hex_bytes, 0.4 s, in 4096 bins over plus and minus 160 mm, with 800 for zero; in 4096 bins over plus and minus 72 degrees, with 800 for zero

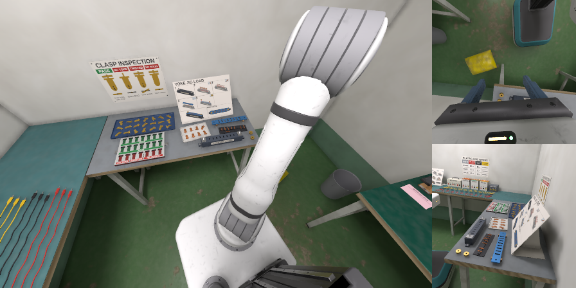R 316 523 473, 0 100 0, -91 0 -42, 84. Camera 766, 0 77 64, 100 0 0

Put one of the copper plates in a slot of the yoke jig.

3BDB429447F980384C68D
